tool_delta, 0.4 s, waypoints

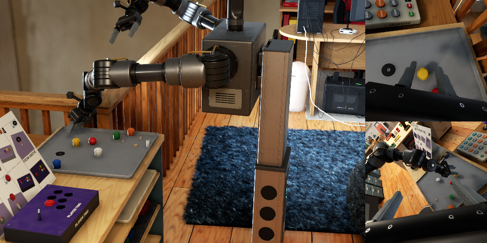R -262 486 2285, -30 57 -77, -75 36 56, 110. L -460 840 2131, -48 81 34, 58 0 81, 42. Camera 1784, 0 36 93, 100 0 0

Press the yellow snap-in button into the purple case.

R500500500 L495500503500500500488
